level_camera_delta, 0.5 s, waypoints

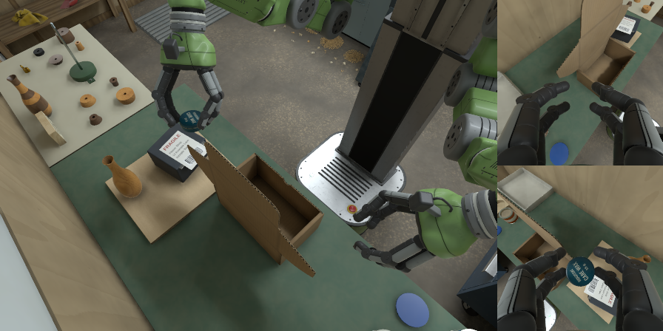R -134 439 369, -10 78 -61, -99 -2 13, 40, tips 18 -28 147, 18 28 146, -18 30 147, -18 -30 147. L 173 499 160, -66 75 10, 15 0 99, 32, tips 18 24 146, 18 -24 146, -18 -24 146, -18 24 146. Base. Camera 1610, -4 86 51, 100 5 0

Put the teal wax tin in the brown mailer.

R626513470494466501501t500500500i500500501m500493498r500507499 L500500500500500500501t500500500i500500500m500500500r500500500 B500500500
